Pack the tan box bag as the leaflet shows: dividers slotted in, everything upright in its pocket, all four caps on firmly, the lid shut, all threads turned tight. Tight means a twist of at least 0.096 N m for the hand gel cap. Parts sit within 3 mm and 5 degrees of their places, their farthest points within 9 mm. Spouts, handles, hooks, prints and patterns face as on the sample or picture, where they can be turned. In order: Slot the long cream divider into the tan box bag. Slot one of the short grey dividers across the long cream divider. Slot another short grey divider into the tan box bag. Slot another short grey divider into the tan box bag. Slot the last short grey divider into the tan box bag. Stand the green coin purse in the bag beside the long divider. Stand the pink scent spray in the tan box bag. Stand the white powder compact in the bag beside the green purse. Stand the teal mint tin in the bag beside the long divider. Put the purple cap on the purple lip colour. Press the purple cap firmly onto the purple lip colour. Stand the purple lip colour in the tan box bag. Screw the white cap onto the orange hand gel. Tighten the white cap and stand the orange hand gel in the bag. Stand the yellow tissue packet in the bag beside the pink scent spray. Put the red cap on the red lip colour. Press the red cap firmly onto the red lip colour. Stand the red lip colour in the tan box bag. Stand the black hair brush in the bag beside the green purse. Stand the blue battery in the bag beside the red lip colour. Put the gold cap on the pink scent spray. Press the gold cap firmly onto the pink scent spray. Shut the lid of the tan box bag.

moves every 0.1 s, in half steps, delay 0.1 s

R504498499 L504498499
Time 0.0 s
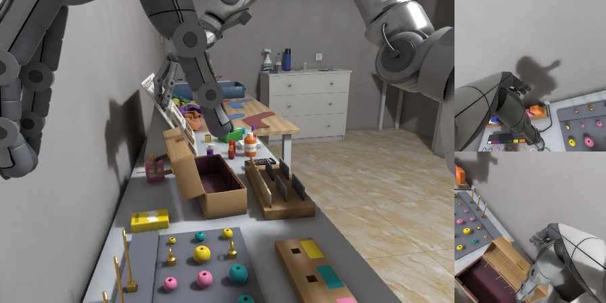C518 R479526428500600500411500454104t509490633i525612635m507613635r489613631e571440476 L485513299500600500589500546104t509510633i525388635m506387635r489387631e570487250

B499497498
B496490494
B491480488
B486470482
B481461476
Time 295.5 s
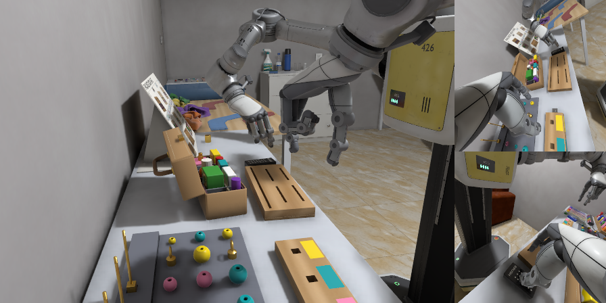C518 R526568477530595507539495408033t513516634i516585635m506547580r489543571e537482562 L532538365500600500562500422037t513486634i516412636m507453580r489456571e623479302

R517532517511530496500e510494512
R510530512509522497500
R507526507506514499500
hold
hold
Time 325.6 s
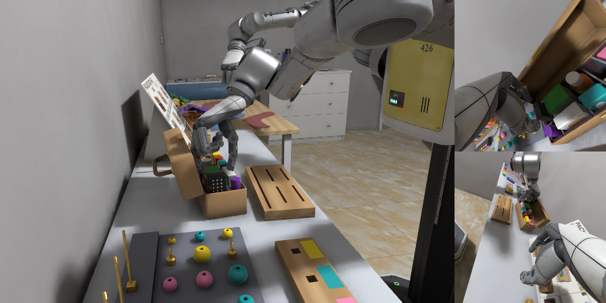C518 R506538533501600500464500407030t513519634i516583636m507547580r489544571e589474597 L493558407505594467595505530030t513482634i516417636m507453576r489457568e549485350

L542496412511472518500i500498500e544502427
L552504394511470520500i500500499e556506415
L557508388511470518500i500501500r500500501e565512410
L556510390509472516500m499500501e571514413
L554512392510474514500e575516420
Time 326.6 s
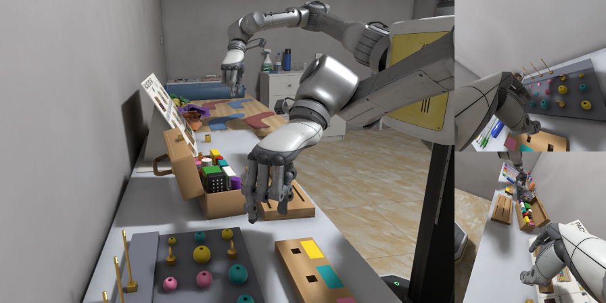C518 R506538533501600500464500407030t513519634i516583636m507547580r489544571e589474597 L518562356489598485567519572033t513483634i516415636m506453580r489457572e590490309

L554516392512476512500e607498458
L554518392512476510500
L554518392512476510500
L554518392512474510500
L552518392514474511500
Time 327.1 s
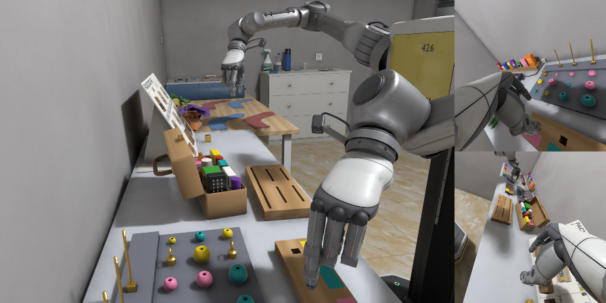C518 R506538532501600500464500407030t513519634i516583636m507547580r489544571e589474596 L530567330482598492550516585033t513483634i516415636m506453580r489457572e614489301

L552520394516474511500
L551520396516472511500
L547520409517472509500
L540518424517474509500
L530516445513480506500
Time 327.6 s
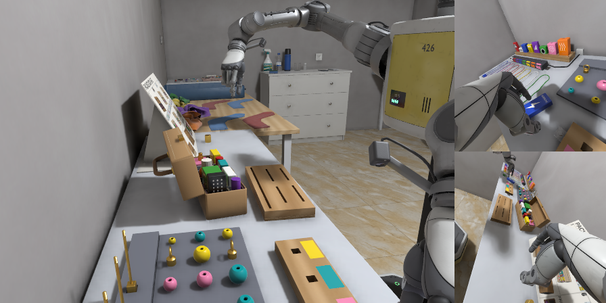C518 R507538532501600500464500407030t513519634i516583636m507547580r489544571e589474596 L542572304474596501526506596033t513483634i516415636m506453580r489457572e637484300

L519514463509484506500
L509508481506490503500
L505502495
hold
hold
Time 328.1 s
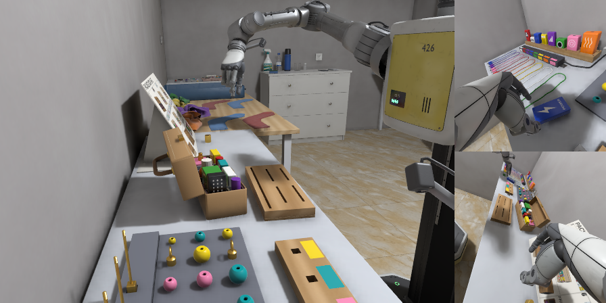C518 R506538532501600500464500407030t513519634i516583636m507547580r489544571e589474596 L547575295469595506514499599033t513483634i516415636m506453580r489457572e641483301

hold
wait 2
L502498502
L501498504
hold
hold
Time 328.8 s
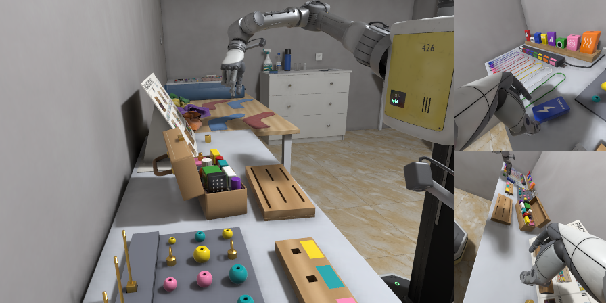C518 R506538532501600500464500407030t513519634i516583636m507547580r489544571e589474596 L547575295469595505514499599033t513483634i516415636m506453580r489457572e641483301

hold
L500518498
L498536498502500500500
L498544498
L500538500
L502520500
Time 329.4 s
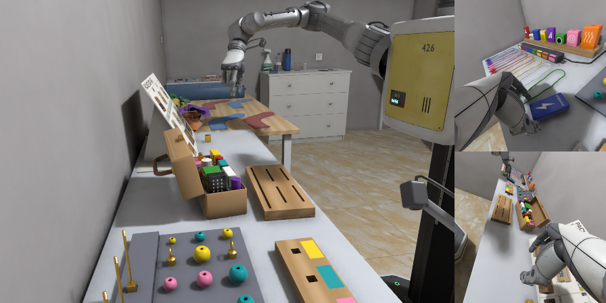C518 R506538532501600500464500407030t513519634i516583636m507547580r489544571e589474596 L546583295470595506514498599033t513483634i516415636m506453580r489457572e637486300

hold
hold
L502498502t500499500i500502500
Lt501496500i500505500
Lt501492500i500509500
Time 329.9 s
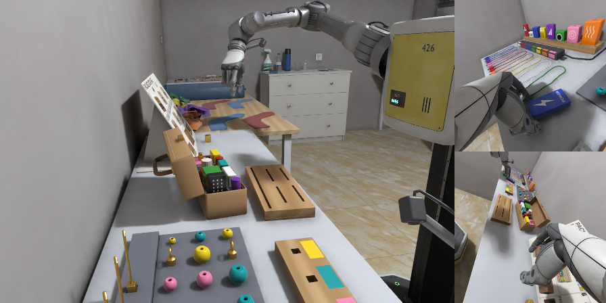C518 R506538532501600500464500407030t513519634i516583636m507547580r489544571e589474596 L546584295469595506514498599032t513483634i516416636m506453580r489457572e637487300

Lt502490500
Lt501495500i500506500
Lt500501500i500502500
Lt500498499i501507499m500500499r500500499
Lt500494498i500509498m501500496r500500497
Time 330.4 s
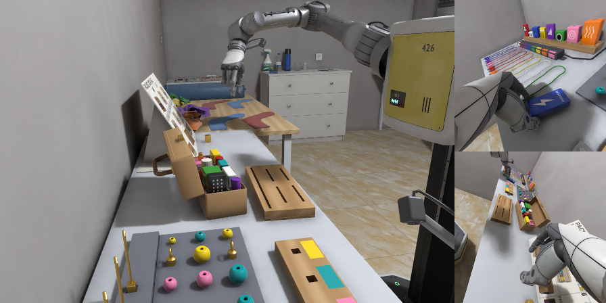C518 R506538532501600500464500407030t513519634i516583636m507547580r489544571e589474596 L546584295469595506514498599023t514477634i517422636m506453580r489457572e637487300

Lt500493498i500507498
Lt500491499i500507499m500500497r500500497
L502494500t501491499i501507499m500500497r500500497
L498482500t501492499m500500497r500500497
L494466501t500493499m500500497r500500497
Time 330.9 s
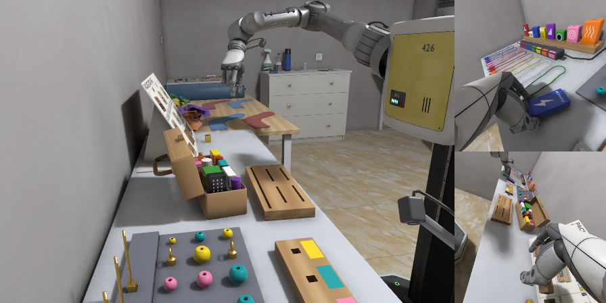C518 R506538532501600500464500407030t513519634i516583636m507547580r489544571e589474596 L546584295469595506514498599021t514476634i516424636m507453575r489457567e637486300

L489460504t500493499m500500497r500499497
L485460505
L481462505t500492499m500499497r500499498
L479464504
L475466506t500492499r500499499
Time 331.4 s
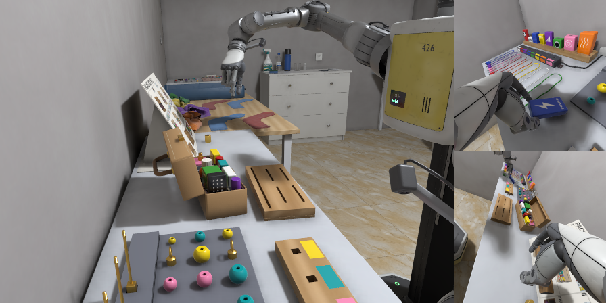C518 R506538532501600500464500407030t513519634i516583636m507547580r489544571e589474596 L542575296469595506514498599022t514476634i516424636m507452570r489455563e638484300

L472470507e478498500
L470474507e471496501
L470478507t500492498
L483488503t500492498
L496494501t500493498
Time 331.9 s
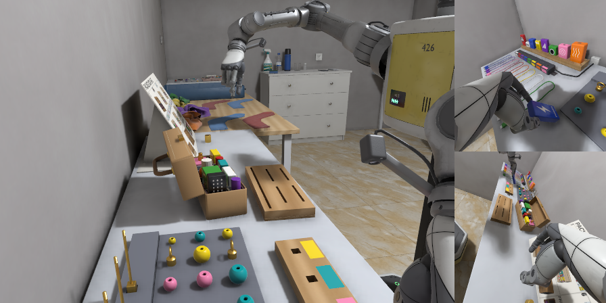C518 R506538532501600500464500407030t513519634i516583636m507547580r489544571e589473596 L534568297469595506514498599022t514476634i516424636m507452569r489455562e633484300

Lt500493499
Lt500493499
Lt500492499
Lt500492499
Lt500492499
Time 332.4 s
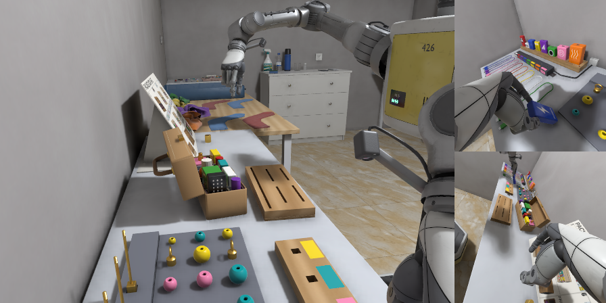C518 R506538532501600500464500407030t513519634i516583636m507547580r489544571e589473596 L534568297469595506514498599022t514476634i516424636m507452569r489455562e633484300

Lt500492499
Lt500491498i501510498
Lt501486497i502514497r500499499
L502496500t501485497i502515497m500500499
L502478500t501484497i502516496
L501456504498502500500t501484497r500500499
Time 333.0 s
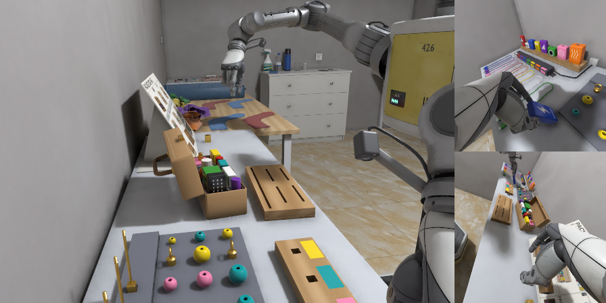C518 R506538532501600500464500407030t513519634i516583636m507547580r489544571e589473596 L534568297470595506514498599021t514476634i517425636m507452569r489454561e633483300

L494436519494510497500t501484497m500500499
L487424538489518494500t501485497
L478424565483526491500t501485496
L470430586482532489500t501485496
L464438599482534489500t501485496
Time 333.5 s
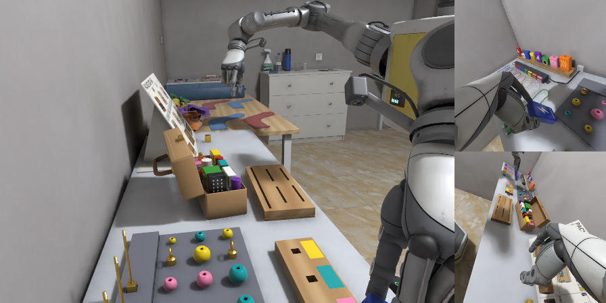C518 R506538532501600500464500407030t513519634i516583636m507547580r489544571e589473596 L531551307475597501529506596021t514476634i516425636m507452568r489454560e631481301

L463444605484532489500t501485497
L464452609486530489500t501485497e421490510
L464458609488530490500t501485497e414486517
L462462611488530490500t501484497e406484524
L462466611490528488500t501484497
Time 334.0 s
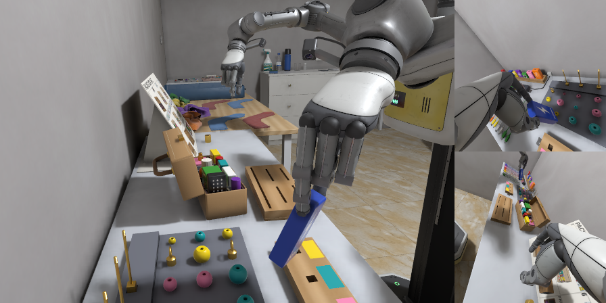C518 R506538532501600500464500407030t513519634i516583636m507547580r489544571e589474596 L522539332483598494553514584021t514476634i516425636m507452568r489454560e616479303

L462470611490526488500t501484497
L462472611490526488500t501485497
L461474613490526488500t501485497e399478553
L463476613492526488500t501484497e403474562
L463480613494526489500t501484497e406480570
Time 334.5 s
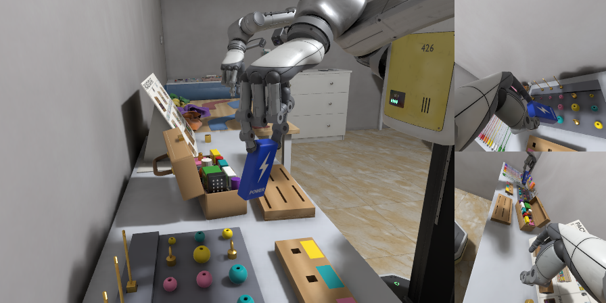C518 R506538532501600500464500407030t513519634i516583636m507547580r489544571e589474596 L512532361492599487573514566021t514476634i516425636m507452568r489454560e589474314

L461482613494524489500t501484497e409484575
L461486613494524489500t500485497e414484580
L461488613494524489500t500485497e420486585
L463492613494524491500t500484496e425492588
L463496613496522491500t500484496e431496591
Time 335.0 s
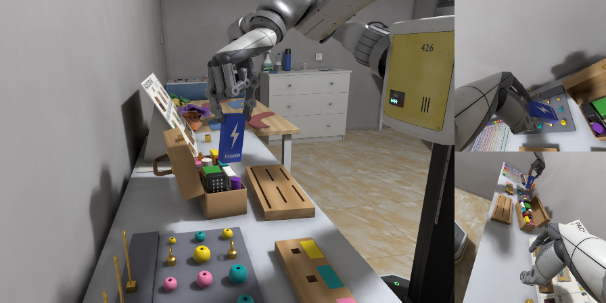C518 R506538533501600500464500407030t513519634i516583636m507547580r489544571e589473597 L500528394501598480589508546021t514476634i516425636m507452568r489454560e563468339

L463502613497520491500t500484496e436500596
L464506611497516491500t500485497
L464514609499512496500t500485497
L462522607500506498500t500485497
L465536603t500484497
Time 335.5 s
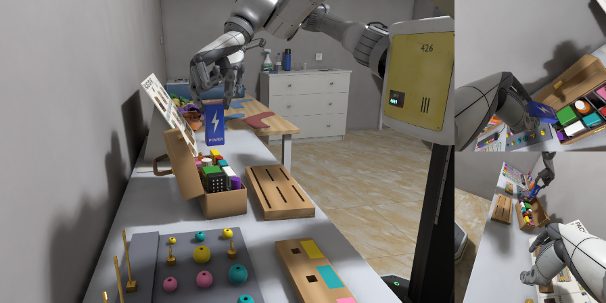C518 R506538533501600500464500407030t513519634i516583636m507547580r489544571e589474597 L490530424505597476595503532021t514476634i516425636m507452568r489454560e547470365

L469548594t500484497e462532597
L477558573t500484496
L483562550t500484496
L491558525t500484496
L497546508t500485497
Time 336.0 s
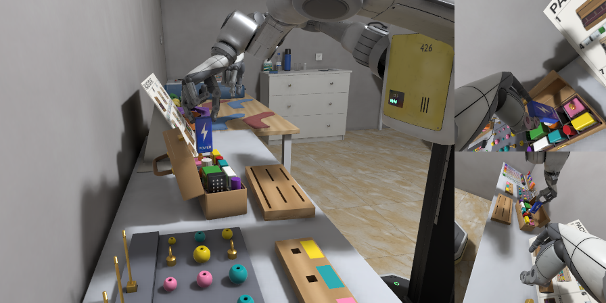C518 R506538533501600500464500407030t513519634i516583636m507547580r489544571e589474597 L483544444506597476595502532021t514476634i516425636m507452568r489454560e540480383

L500524500t500485497
L502506498t500485497
Lt500484497
Lt500484497
Lt500484496
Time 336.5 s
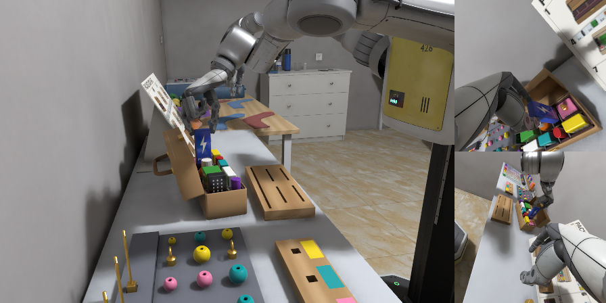C518 R506538533501600500464500407030t513519634i516583636m507547580r489544571e589474597 L483549445505597477595503532021t514476634i516425636m507452568r489454560e539482383

Lt500484496
Lt500485496
Lt500485497
Lt500485497
L503496494t500484497
Lt500484497
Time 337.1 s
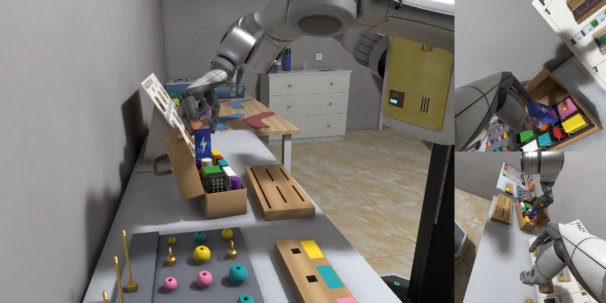C518 R506538533501600500464500407030t513519634i516583636m507547580r489544571e589474597 L482549445505597477595502532021t514476634i516425636m507452568r489454560e539482383

Lt500484497
Lt500484497
Lt500484496
L504500501496500499500t500484496
L504502501492502499500t500485496
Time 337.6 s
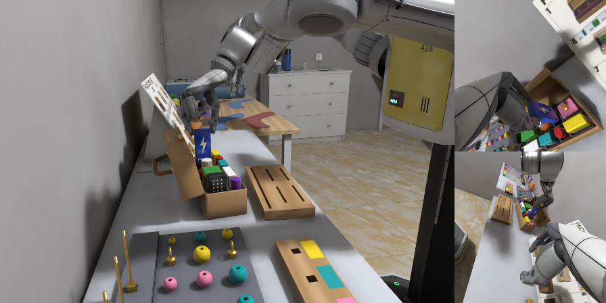C518 R506538533501600500464500407030t513519634i516583636m507547580r489544571e589474597 L483549445505597477595503532021t514476634i516425636m507452568r489454560e539482383

L504508501492502499500t500485497
L504516501t500485497
L502524498t500484497
L503530496t500484497
L502534498t500484497
